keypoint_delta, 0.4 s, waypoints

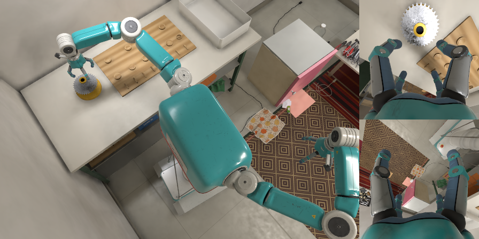R 552 1050 268, 0 100 0, -49 0 87, 126, tips 0 -73 123, 72 0 123, 0 72 123, -72 0 123. L -514 1115 723, -3 100 1, -58 -2 82, 89, tips 0 51 123, 51 0 123, 0 -51 123, -51 0 123. Base. Camera 1332, -1 93 37, 100 1 0

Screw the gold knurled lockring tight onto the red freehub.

R501500501500500499499501499r500500500 L571460483505500496499500504t500500500i501500500m500500500r499500500 B499500500
